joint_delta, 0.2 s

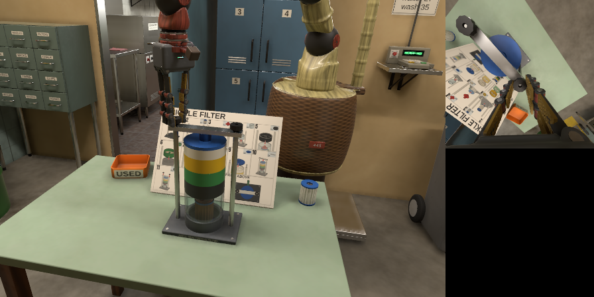R joints 41 36 19 63 0 62 95, 577 -482 327, 0 0 -100, 70 -72 0, 29. Torso joints 301. Camera 1337 -331 572, -92 -3 -40, -5 100 4

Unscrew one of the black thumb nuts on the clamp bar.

R501501500499500499224491
